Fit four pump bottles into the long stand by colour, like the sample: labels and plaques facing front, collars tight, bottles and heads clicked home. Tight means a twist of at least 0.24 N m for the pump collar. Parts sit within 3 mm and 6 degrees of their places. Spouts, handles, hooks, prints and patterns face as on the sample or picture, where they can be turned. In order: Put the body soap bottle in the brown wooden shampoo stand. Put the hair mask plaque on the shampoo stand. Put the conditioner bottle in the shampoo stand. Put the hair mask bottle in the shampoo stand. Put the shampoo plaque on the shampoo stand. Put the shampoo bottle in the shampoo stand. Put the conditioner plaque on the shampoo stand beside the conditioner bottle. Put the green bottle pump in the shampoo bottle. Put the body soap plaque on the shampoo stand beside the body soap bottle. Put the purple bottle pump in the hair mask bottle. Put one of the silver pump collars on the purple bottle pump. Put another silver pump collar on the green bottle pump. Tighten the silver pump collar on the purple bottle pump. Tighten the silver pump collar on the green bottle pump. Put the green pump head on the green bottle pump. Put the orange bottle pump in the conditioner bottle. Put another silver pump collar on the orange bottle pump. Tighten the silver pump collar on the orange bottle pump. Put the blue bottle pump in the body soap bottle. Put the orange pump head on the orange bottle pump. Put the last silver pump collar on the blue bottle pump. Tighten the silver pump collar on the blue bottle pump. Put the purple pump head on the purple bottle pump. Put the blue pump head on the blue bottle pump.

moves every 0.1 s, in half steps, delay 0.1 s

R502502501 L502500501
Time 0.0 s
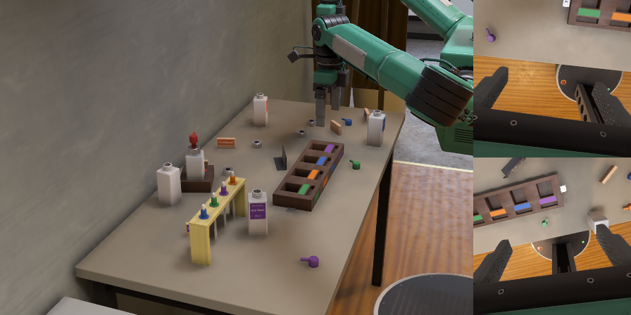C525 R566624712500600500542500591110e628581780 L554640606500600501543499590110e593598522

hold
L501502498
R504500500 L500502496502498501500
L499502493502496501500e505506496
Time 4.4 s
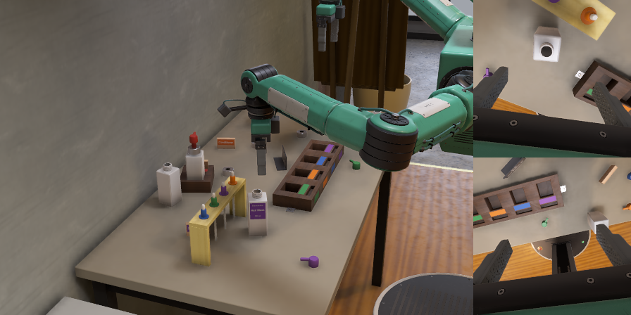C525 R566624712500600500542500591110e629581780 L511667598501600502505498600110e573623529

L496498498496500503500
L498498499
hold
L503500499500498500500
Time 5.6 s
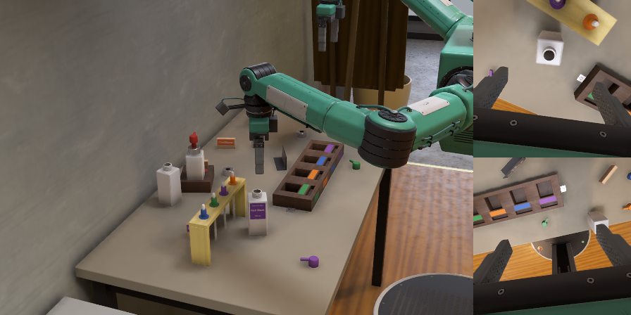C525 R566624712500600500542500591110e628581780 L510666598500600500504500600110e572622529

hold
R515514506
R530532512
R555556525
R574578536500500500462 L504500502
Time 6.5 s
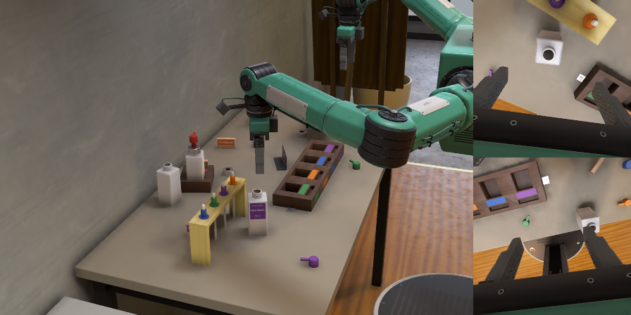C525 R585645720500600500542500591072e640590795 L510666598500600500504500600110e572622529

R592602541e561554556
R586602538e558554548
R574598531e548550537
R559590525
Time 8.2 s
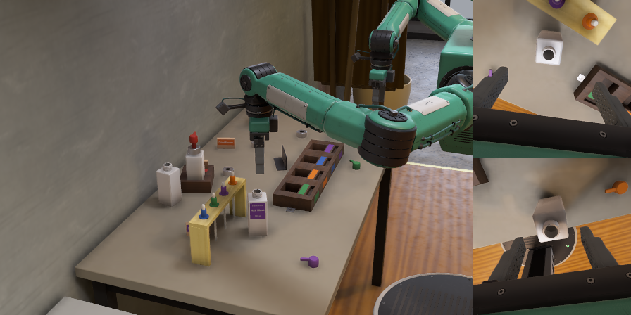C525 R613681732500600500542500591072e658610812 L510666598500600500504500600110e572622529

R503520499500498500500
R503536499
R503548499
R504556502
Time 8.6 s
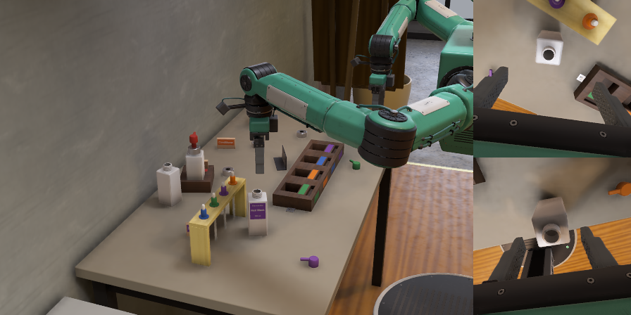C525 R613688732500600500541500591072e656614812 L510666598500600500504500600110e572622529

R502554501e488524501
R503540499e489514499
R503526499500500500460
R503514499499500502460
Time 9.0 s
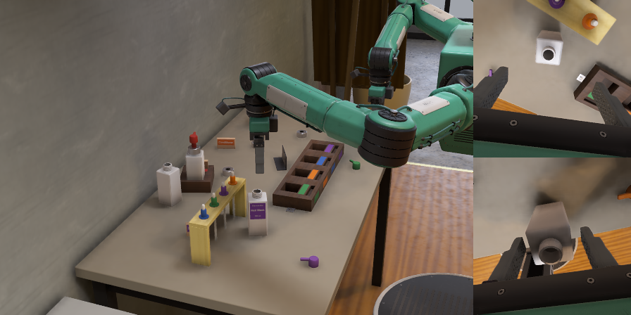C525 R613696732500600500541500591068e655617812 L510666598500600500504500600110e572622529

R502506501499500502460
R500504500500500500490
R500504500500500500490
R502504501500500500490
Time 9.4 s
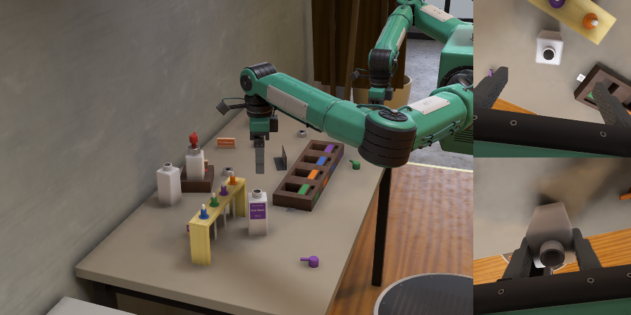C525 R613696732500600500541500591048e654618812 L510666598500600500504500600110e572622529

R502504501
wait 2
R502490501
R502474501
R503450499
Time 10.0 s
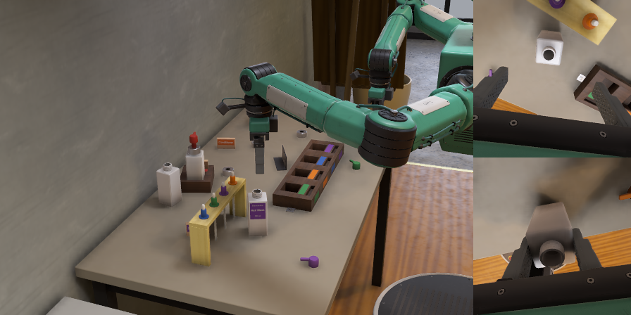C525 R613696732500600500541500591048e655618812 L510666598500600500504500600110e572622529

R503434499
R503440499e514464496
R502460501e511472497
R500482500
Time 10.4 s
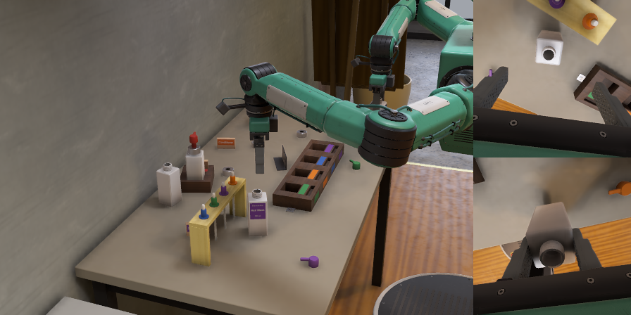C525 R613684732500600500541500591048e658611812 L510666598500600500504500600110e572622529

hold
hold
hold
hold
B500501500
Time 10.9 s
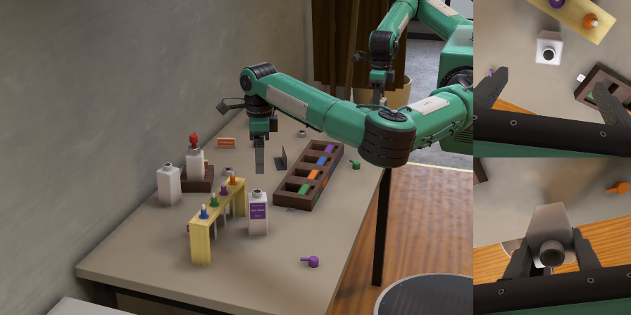C525 R613681732500600500541500591048e658610812 L510666598500600500504500600110e572622529

B504508500
B510521500
B516536500
B520546500
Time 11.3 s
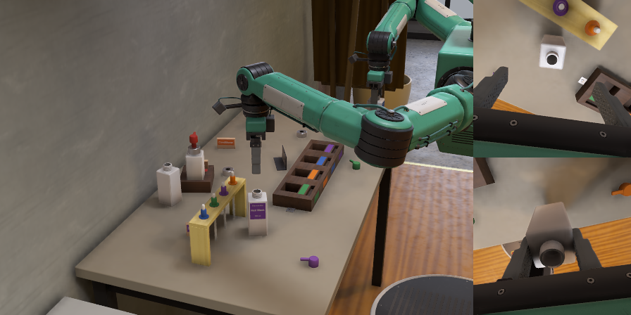C525 R607682727500600499541501591048e652610806 L504666593500600500504500600110e565622524

B522549500
R503500499 B522547500
B518539500
B512526500
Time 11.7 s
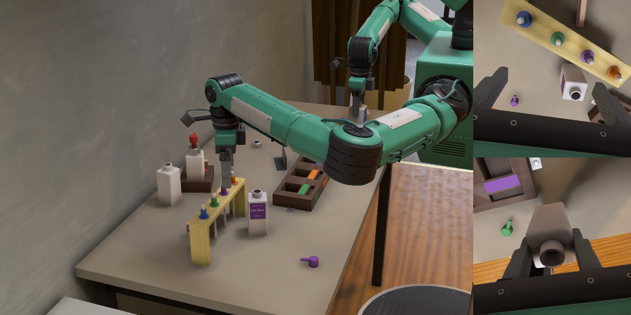C525 R591681714501600500541500591048e638610795 L489667579500600500504500600110e552622513

B505511500
R507502504499500502500
hold
hold
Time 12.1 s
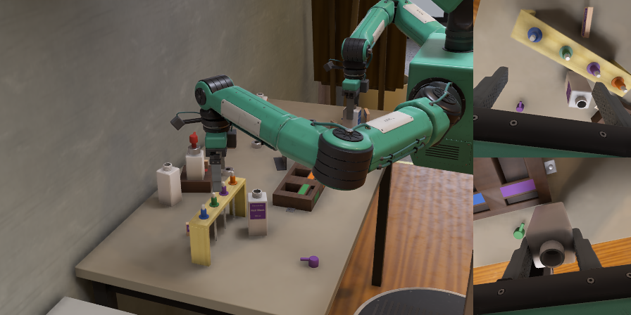C525 R588682711500600500541500591048e633610790 L486666577500600500504500600110e547622508

R499500497
hold
hold
hold
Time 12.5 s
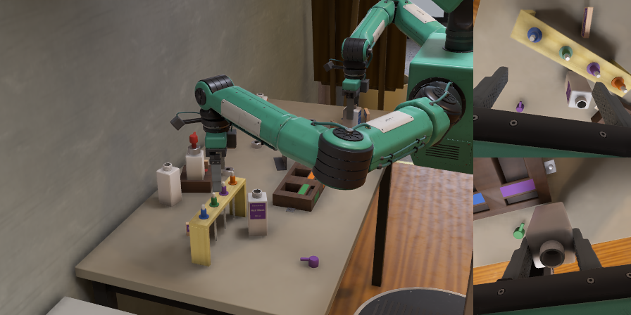C525 R588681711500600500541500591048e633610790 L485666576500600500504500600110e547622508

hold
hold
R494500494 L495500509501498498500
R483498486 L484502521501494494460
R462494473500498500500 L465508540500490487460
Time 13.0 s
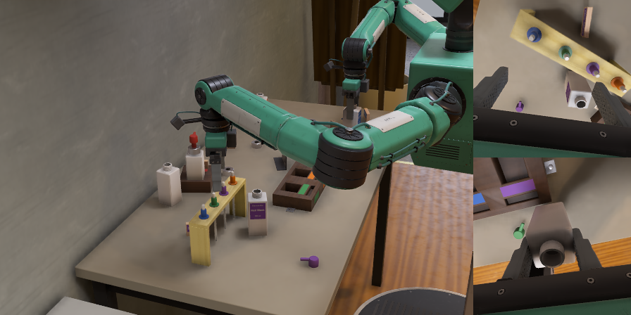C525 R587681710500600500541500591048e632610790 L485666577501600500504500600110e546622508

R445492459500496500500 L449516556502486480460
R428492448500496500500e414480453 L445538564501484478460
R417496439500496500500 L450562559500486479470
R411504433499496502500 L463592544501490485500e449514565
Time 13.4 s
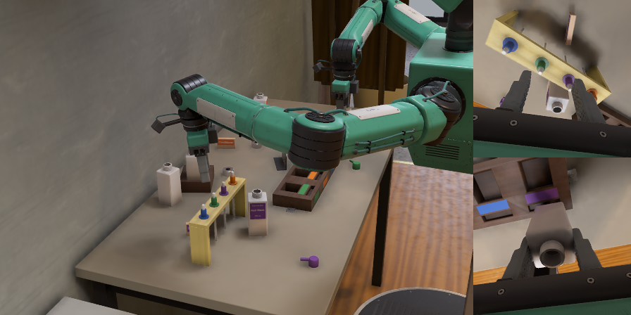C525 R576680703501600500539500592048e618607783 L475670588514599502494499600043e534618521

R414514433499494502500 L477610526502492492500e469524540
R425518441 L493606510501496498500
R439520453499496502500 L501592503
R461516472 L503564499
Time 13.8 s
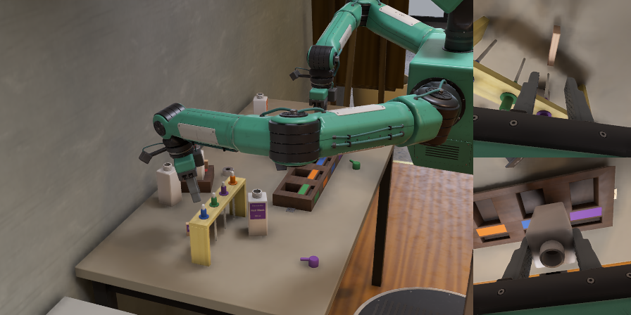C525 R556682688501600500536500593048e596608768 L469693594522597503488499599034e526624532

R479512484 L502538501
R492506493 L502516501
hold
hold
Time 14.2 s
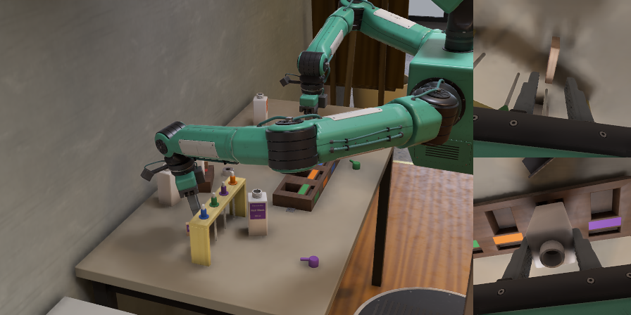C525 R552684685500600500535500594048e594610766 L469701595522598503489499599034e525626532

hold
hold
R502506501 L504508497
R501510503503500499500 L503520495
R501514503 L502538496
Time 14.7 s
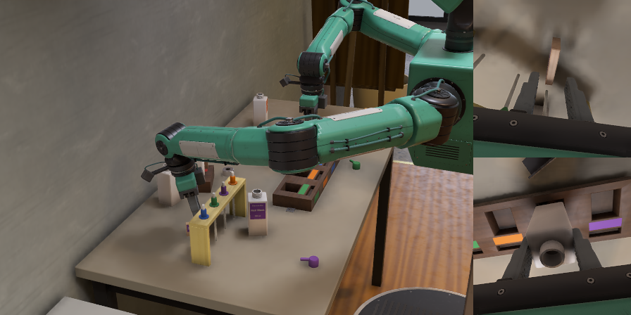C525 R552685685500600500535500594048e594610766 L469702594521598503488499599034e525627532

R502514501 L503548499
R502516501 L502540501
R504516500 L502524501500500500466
R504520500 L502512501
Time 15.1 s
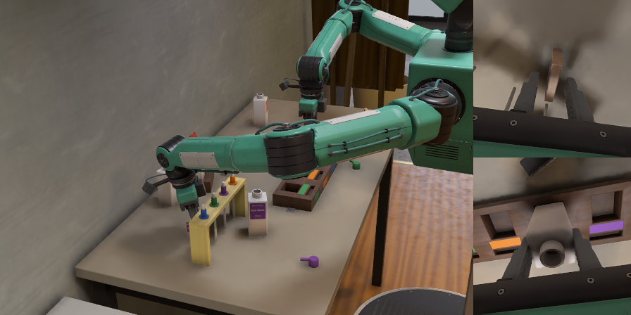C525 R552688685501600501535499594048e593612765 L469710594522598503488499599028e524630533

R502526501
R502530501e496510500
R502530501e495508497
R502526501
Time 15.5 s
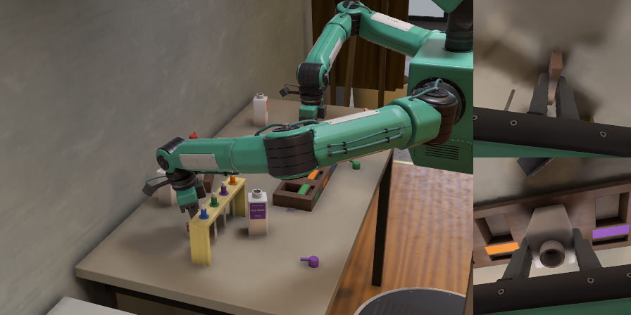C525 R552693685501600500535499594048e592614765 L469711594522598503488499599010e524630533

R502526501
R502536501
R502548501
R504550502
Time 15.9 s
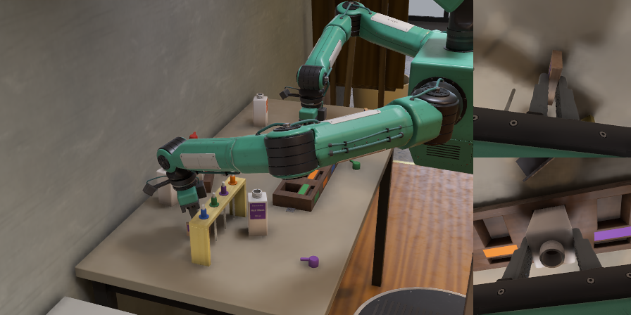C525 R552695685500600501535499594049e591615764 L470710594521598504488499599010e524630533

hold
hold
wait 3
L497502501
hold
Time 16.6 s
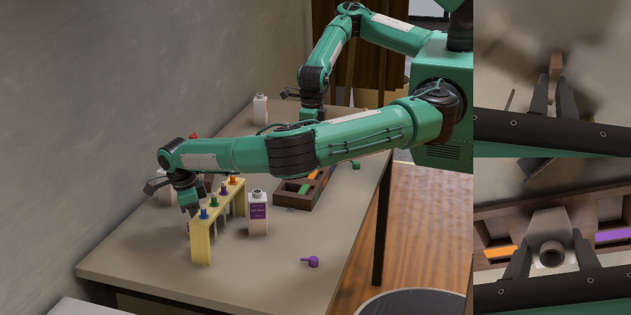C525 R552695685500600500535500594048e591615765 L470711594522598503488499599010e524630534

L497502501
hold
hold
R504526502
R504510502
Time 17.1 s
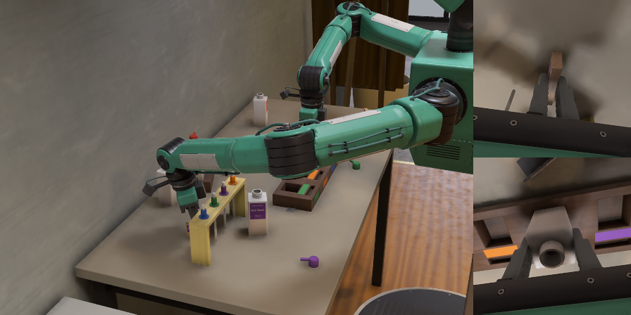C525 R552695685500600500535500594048e591615765 L469711594522598503488499599010e524630534

R504502502
R504498502
hold
hold
R504498502501500498518 L503488499
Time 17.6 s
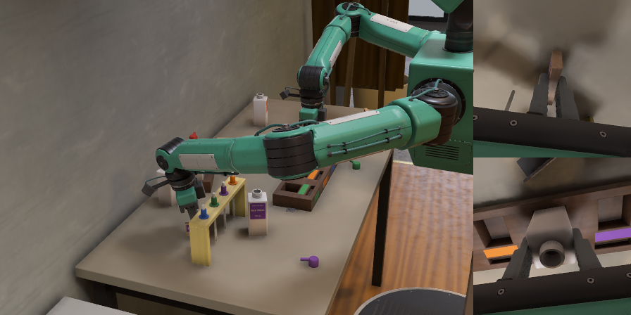C525 R552695685500600500535500594048e592615765 L469711594522598503488499599010e524630533

L503470499
L502438501e506472494
L502408501e506464494
L502384501e508458493
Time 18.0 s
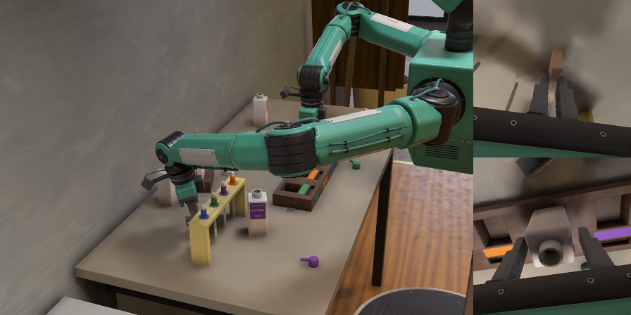C525 R552694685500600501535499594066e592615765 L469704594522598503488499599010e525628532

R503500499 L505374503
R503494499 L513370514500496500500
R502486501 L526378528500492500500
R502472501 L550404550497486501500
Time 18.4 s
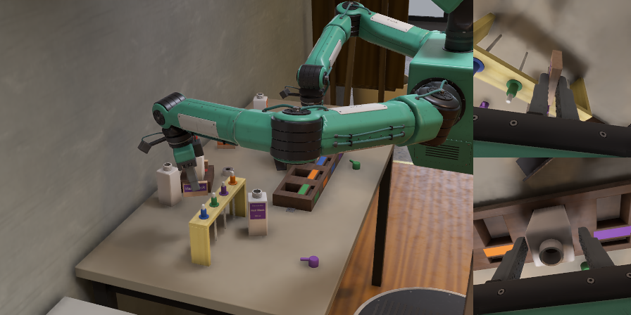C525 R552694685500600501535499594066e592614765 L470678595521598504487499599010e527619531

R501456503 L568430571497480501500e503466506
R499442511500504500500 L583464586499476502500e499472511
R495434522500508500500 L593484598501474503500e493482517
R489440537499514502500 L597498603502472501500e490484522
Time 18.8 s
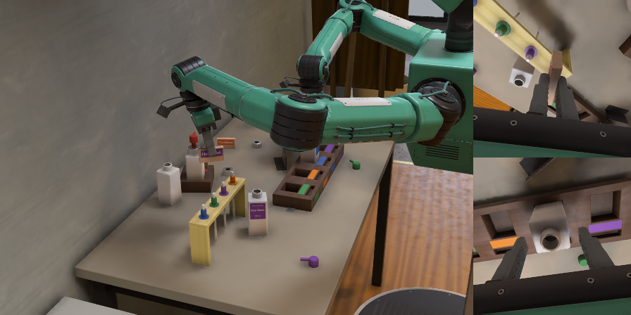C525 R551683687500600501537499593066e595608766 L485662611519598505472500596010e528612532

R482454554500522500500 L595502602502472501500e487484529
R473472574500530500500 L597504603500472500500e483478541
R468486588500534500500 L597504603500472500500e480476549
R466500596500538500500 L597502603502472501500e478476557
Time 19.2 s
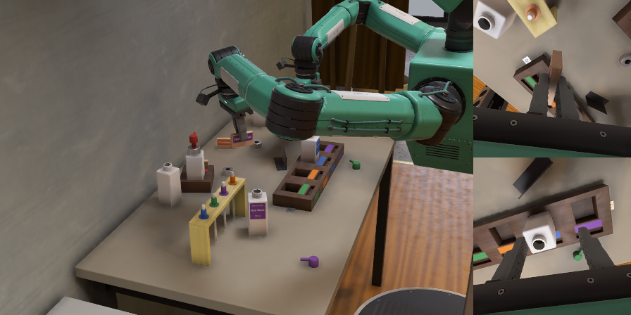C525 R547674697500600501550499587066e601605771 L502661629517598508456500590010e525608537

R465506597500540500505 L595502602502472501500e478472565
R466512596502538501500 L596502600503472499500e479470573
R466512596502538501500 L596504600503474499500e480468583
R465512597502538501500 L596502600503474499500e483464593
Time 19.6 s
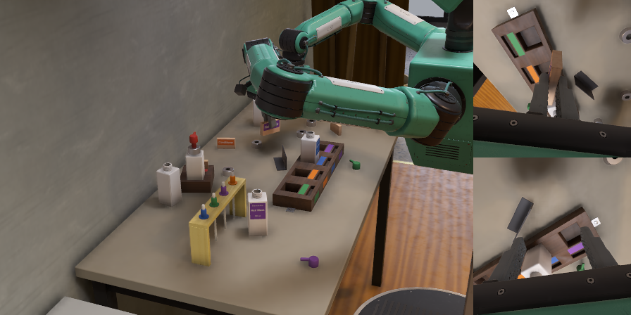C525 R540675717501600500572499569071e609607777 L522662650515598511438500579010e521602551

R465512597501538503500 L595502602503472499500e489462601
R465512597501540503500 L595502602503472499500e495462611
R466512596500540500500 L593502601503472499500e503462613
R464512596500538500500 L595506602503472499500e509464621
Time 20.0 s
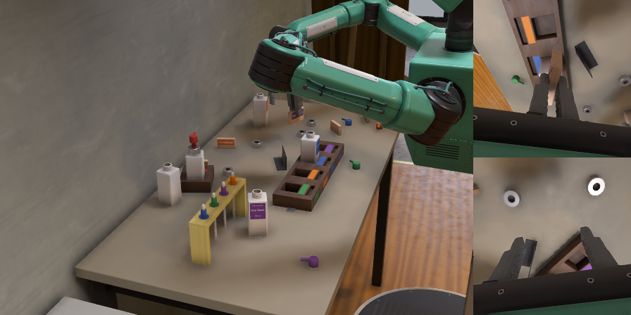C525 R532677738500600501589500546071e613610781 L542662670513598514424500565010e519594572

R465510595502538501500 L594514599503474499500e517470623
R464508596502538501500 L593536598505474498500e522480628
R466508593502538501500 L586562590505474498500
R467506591502538501500 L569594574503480499500
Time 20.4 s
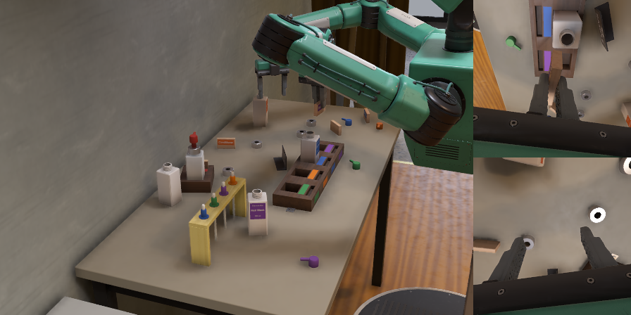C525 R524679759501600500598499519071e613613782 L562665691510598518413500549010e522587598

R467506587502536501500 L552616555503484499500
R471504575501530503500 L532620533e507544579
R477504558501524503500 L515606515503496499500
R484502537502516501500 L505578503
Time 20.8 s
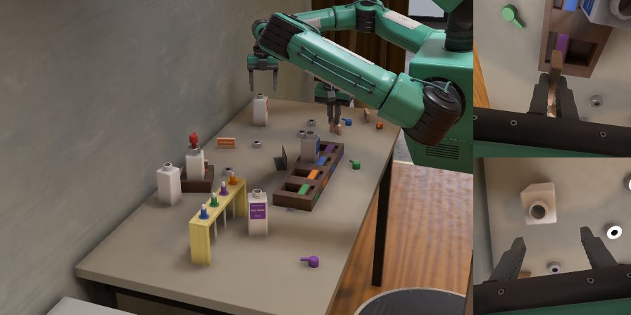C525 R518681777501600500600499493071e610616780 L574686703509598520407501538010e526593621

R490500522502510501500 L501550498
L499524497
hold
hold
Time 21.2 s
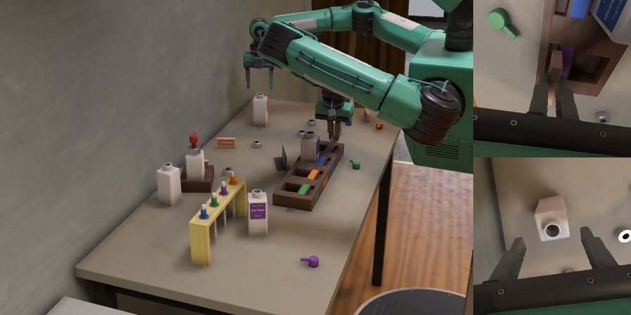C525 R515681783500600501599500485071e608617779 L574698704509598520407501537010e525599625

R501500498
hold
hold
L502500496
R500500496
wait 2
